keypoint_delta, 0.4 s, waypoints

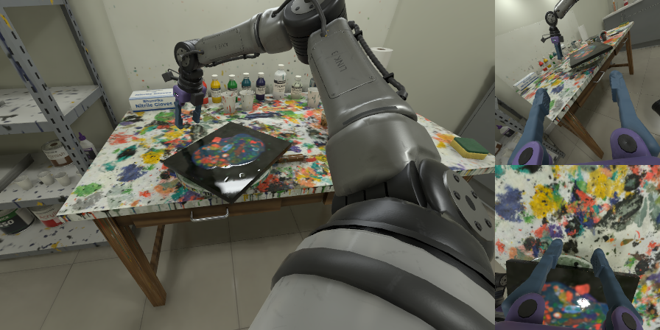R -194 316 639, -26 95 15, 67 6 74, 50. L -421 288 174, 65 7 76, 74 17 -65, 100. Camera 1203, 0 62 79, 100 0 0

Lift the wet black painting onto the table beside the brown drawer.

R597495518442462523464502481 L568494549493440517485545500
